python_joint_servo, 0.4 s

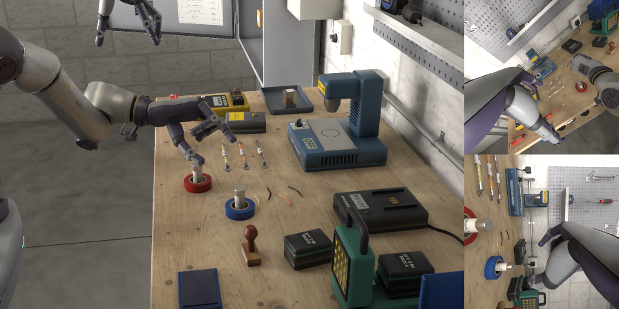R joints -34 37 121 -123 71 89, 585 -55 136, 55 -65 -52, 84 43 34, 40, tips 17 9 136, 26 94 138, 6 36 98, -11 31 88. L joints -37 1 94 -36 66 34, 429 175 311, 0 0 -100, -99 11 0, 106, tips 17 12 136, 28 -115 137, 5 -116 138, -18 -116 134. Camera 461 -1052 615, 14 88 -44, 98 -17 -3
right.servo_j([-0.590, 0.638, 2.113, -2.152, 1.238, 1.550])
right.gripper.move(0.040)
right.move_thumb(0.017, 0.009, 0.136)
right.move_index(0.026, 0.094, 0.138)
right.move_middle(0.006, 0.036, 0.098)
right.move_ring(-0.011, 0.031, 0.088)
left.servo_j([-0.653, 0.023, 1.636, -0.623, 1.145, 0.591])
left.gripper.move(0.106)
left.move_thumb(0.017, 0.012, 0.136)
left.move_index(0.028, -0.115, 0.137)
left.move_middle(0.005, -0.116, 0.138)
left.move_ring(-0.018, -0.116, 0.134)

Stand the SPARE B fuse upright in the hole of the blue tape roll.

finish()
